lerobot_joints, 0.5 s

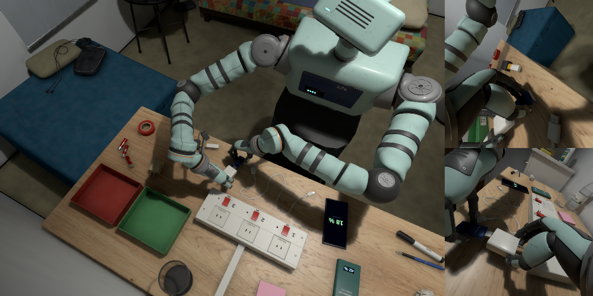R joints 56 55 -24 94 134 -104 4, 514 -193 42, -33 9 -94, 28 96 0, 28, tips 12 18 104, 20 61 106, 5 56 104. L joints 100 21 -78 101 78 -61 27, 424 -179 35, 23 -2 -97, 6 100 -1, 19, tips 13 -22 104, 20 -53 105, 6 -54 105. Torso joints 118. Camera 856 -23 881, -45 -23 -86, -46 89 0
{"right_j1.pos": 56.3, "right_j2.pos": 55.3, "right_j3.pos": -24.4, "right_j4.pos": 94.2, "right_j5.pos": 134.0, "right_j6.pos": -104.2, "right_j7.pos": 4.2, "right_grip.pos": 34, "right_thumb_x.pos": 12.1, "right_thumb_y.pos": 18.3, "right_thumb_z.pos": 104.1, "right_index_x.pos": 19.8, "right_index_y.pos": 61.0, "right_index_z.pos": 105.8, "right_middle_x.pos": 4.8, "right_middle_y.pos": 55.9, "right_middle_z.pos": 104.3, "left_j1.pos": 99.9, "left_j2.pos": 20.8, "left_j3.pos": -77.5, "left_j4.pos": 101.2, "left_j5.pos": 78.5, "left_j6.pos": -60.6, "left_j7.pos": 26.7, "left_grip.pos": 24, "left_thumb_x.pos": 12.6, "left_thumb_y.pos": -21.8, "left_thumb_z.pos": 104.3, "left_index_x.pos": 19.6, "left_index_y.pos": -53.0, "left_index_z.pos": 105.3, "left_middle_x.pos": 5.5, "left_middle_y.pos": -53.7, "left_middle_z.pos": 105.2, "t1.pos": 118.2}

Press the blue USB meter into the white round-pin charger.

{"right_j1.pos": 56.3, "right_j2.pos": 55.3, "right_j3.pos": -24.4, "right_j4.pos": 94.2, "right_j5.pos": 134.0, "right_j6.pos": -104.2, "right_j7.pos": 4.1, "right_grip.pos": 16, "right_thumb_x.pos": 14.2, "right_thumb_y.pos": 34.2, "right_thumb_z.pos": 100.2, "right_index_x.pos": 18.8, "right_index_y.pos": 48.7, "right_index_z.pos": 103.2, "right_middle_x.pos": 4.6, "right_middle_y.pos": 51.6, "right_middle_z.pos": 102.4, "left_j1.pos": 100.1, "left_j2.pos": 20.0, "left_j3.pos": -77.9, "left_j4.pos": 100.7, "left_j5.pos": 77.2, "left_j6.pos": -61.4, "left_j7.pos": 28.4, "left_grip.pos": 5, "left_thumb_x.pos": 13.9, "left_thumb_y.pos": -38.1, "left_thumb_z.pos": 99.4, "left_index_x.pos": 18.4, "left_index_y.pos": -44.6, "left_index_z.pos": 102.9, "left_middle_x.pos": 5.1, "left_middle_y.pos": -46.1, "left_middle_z.pos": 102.3, "t1.pos": 118.2}
